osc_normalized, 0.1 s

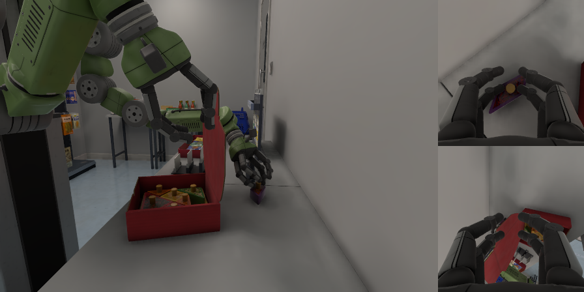R 540 -210 1029, 37 38 -85, -80 -33 -50, 24, tips 18 -20 146, 18 20 147, -18 20 147, -18 -20 146. L 645 115 821, 55 -52 -66, -69 -72 -1, 24, tips 18 20 147, 18 -20 147, -18 -20 147, -18 20 146. Base. Camera 654 -579 1083, -19 96 -23, 98 20 1

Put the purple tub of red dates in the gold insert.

[0.000, 0.000, 0.000, 0.000, 0.000, 0.000, 0.62, 0.000, 0.000, 0.000, 0.000, 0.000, 0.000, 0.000, 0.000, 0.000, 0.000, 0.000, 0.000, 0.000, 0.000, 0.000, 0.000, 0.000, 0.000, 0.78, 0.000, -0.008, 0.000, 0.000, 0.007, 0.000, 0.000, 0.007, 0.000, 0.000, -0.009, 0.000, 0.000, 0.000, 0.000]
